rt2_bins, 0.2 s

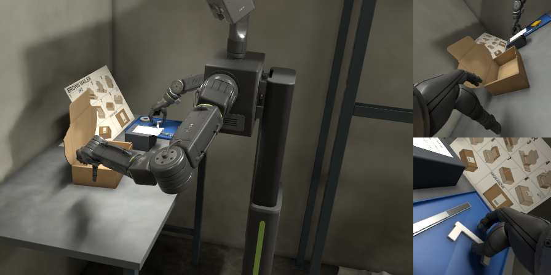R 462 -500 895, 0 0 -100, 96 28 0, 30, tips 13 18 104, 20 61 105, 5 61 106, -9 34 55, -18 32 50. L 464 235 1002, 21 -28 -94, -57 75 -35, 81, tips 12 11 103, 20 -89 104, 6 -89 105, -9 -34 56, -18 -33 51. Base. Camera -125 1455 1699, 16 -91 -39, -98 -20 7

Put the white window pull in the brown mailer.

0 128 128 120 128 128 128 160 128 128 128 128 128 128 128 128 128 128 128 128 128 128 128 128 128 128 128 128 128 0 128 128 128 128 128 128 128 128 128 128 128 128 128 128 128 128 128 128
